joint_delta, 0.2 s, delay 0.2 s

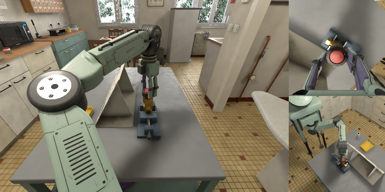R joints -51 117 82 79 -116 -102 -163, 767 61 168, 1 0 -100, -76 -65 -1, 57. Torso joints 578. Base. Camera 245 12 487, 83 11 -55, 13 -99 0

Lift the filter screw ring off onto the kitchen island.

R514537470477469459560489
